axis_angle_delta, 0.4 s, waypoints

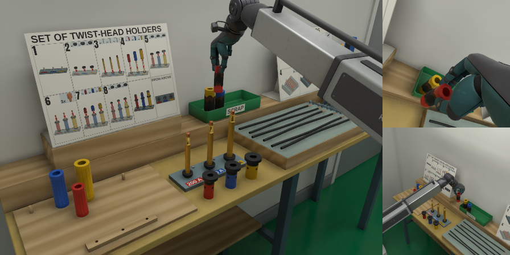R 824 -232 300, -1 0 -100, 92 -38 -1, 23, tips 15 26 122, 24 63 123, 6 66 123, -8 29 64, -17 31 57. Base. Camera 146 581 572, 64 -64 -43, -71 -71 1

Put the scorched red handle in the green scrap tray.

position: 4.4 -11.8 0.1; rotation: -0.05 -0.05 -1.00 7.2; gripper: 0.9; thumb: 0.2 1.9 -0.6; index: -0.2 -1.0 -0.2; middle: 0.0 -1.0 -0.4; ring: 0.0 0.0 -0.1; little: 0.1 0.0 0.1
base: 0.0 0.0 0.0
